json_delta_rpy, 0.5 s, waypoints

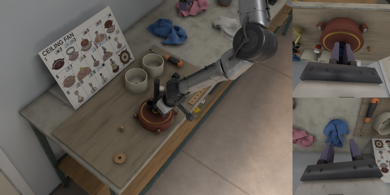R 60 -56 248, 0 0 -100, 67 74 0, 45. L 326 412 103, 12 -28 -95, 91 42 -1, 15. Base. Camera 615 1105 1105, -19 -60 -78, -96 30 0

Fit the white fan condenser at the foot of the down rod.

{"right": {"position": {"x": 0.1, "y": -0.2, "z": 0.1}, "rotation": {"roll": -0.3, "pitch": 0.1, "yaw": -0.3}}, "left": {"position": {"x": 0.0, "y": 0.0, "z": 0.1}, "grip": 0.31}, "base": {"forward": -0.4, "left": -0.2, "turn_left": 0.0}}
